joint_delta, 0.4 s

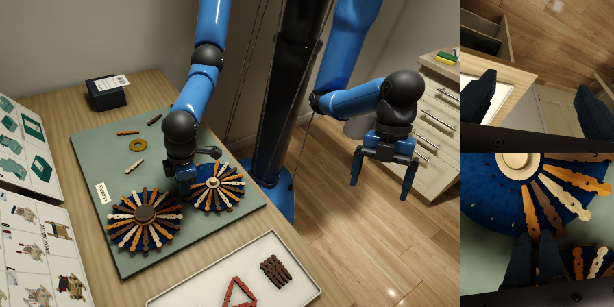R joints -30 30 68 0 -97 60, 543 46 52, 0 0 -100, 51 86 0, 11. L joints 45 -4 140 0 -112 -45, 325 461 201, 29 29 -91, -4 96 29, 94. Torso joints 723. Base. Camera 873 402 693, -59 -38 -72, -61 79 8

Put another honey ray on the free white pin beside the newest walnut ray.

R500501481501516499515 B500500500
